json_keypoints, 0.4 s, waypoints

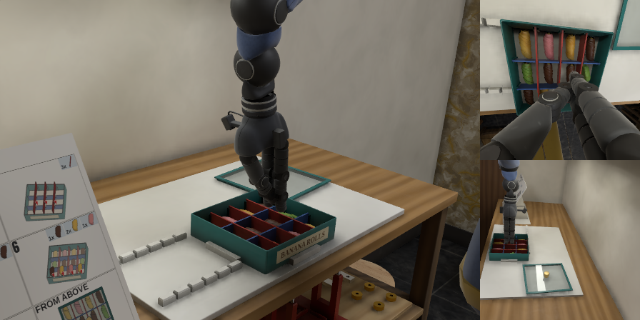R 609 -55 94, 0 -18 -98, 0 -98 18, 0, tips 0 23 175, 15 27 192, -15 27 192. Base. Camera -30 718 533, 63 -69 -34, -72 -69 5
{"arm": {"points": [609.7, -33.6, 211.9, 609.5, -44.9, 92.0, 609.4, -64.5, 95.5], "thumb": [0.0, 22.8, 175.3], "index": [15.2, 27.3, 191.5], "middle": [-15.2, 27.4, 191.5]}, "base": [0.0, 0.0, 0.000]}

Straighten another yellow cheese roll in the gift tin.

{"arm": {"points": [561.0, 6.1, 212.2, 560.6, -5.2, 92.3, 560.6, -24.9, 95.8], "thumb": [0.0, 41.9, 157.6], "index": [15.2, 14.2, 189.5], "middle": [-15.2, 14.9, 190.0]}}
